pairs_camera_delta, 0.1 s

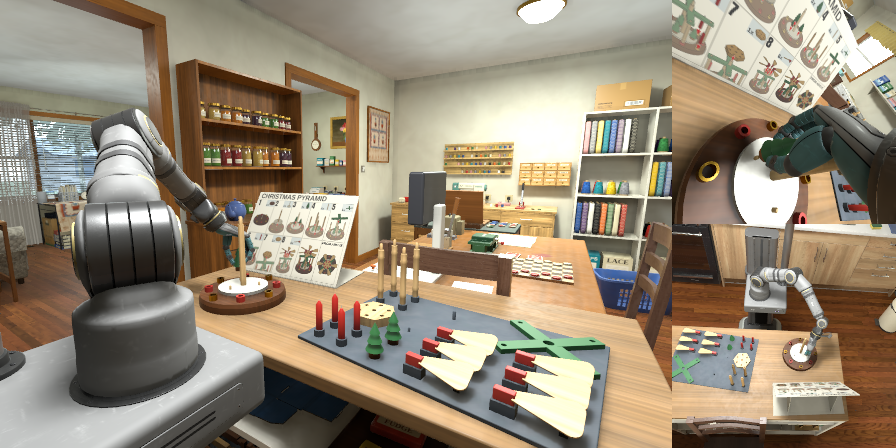R -274 101 971, 7 99 15, 89 -12 43, 20, tips 12 21 104, 20 53 106, 5 54 105. Base. Camera 1190, 0 -99 -16

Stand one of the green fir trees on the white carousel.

position x=+1 y=+7 z=+1 rotation rx=-0.5 ry=+0.5 rz=+0.0 grip=-15 thumb thumb_x=+0 thumb_y=+5 thumb_z=-1 index index_x=-1 index_y=-4 index_z=-1 middle middle_x=+0 middle_y=-2 middle_z=-1 | base forward=+0 left=+0 turn_left=+0.0
